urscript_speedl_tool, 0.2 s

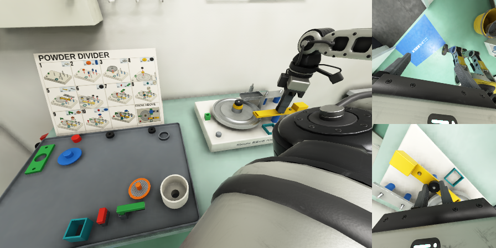R 345 305 431, 0 100 0, -42 0 -91, 27. L -428 224 -287, 0 100 0, 68 0 73, 110. Base. Head -47 42. Camera 422, 0 67 74, 100 0 0

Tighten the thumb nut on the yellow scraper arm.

speedl(in_tool([-0.001, -0.002, 0.000, 0.00, 0.00, 0.85]), a=5) # right
rq_move(218) # right
speedl(in_tool([0.000, 0.000, 0.000, 0.00, 0.00, 0.00]), a=5) # left
rq_move(0) # left
set_base([0.000, 0.000, 0.00])
set_head([0.00, 0.00])
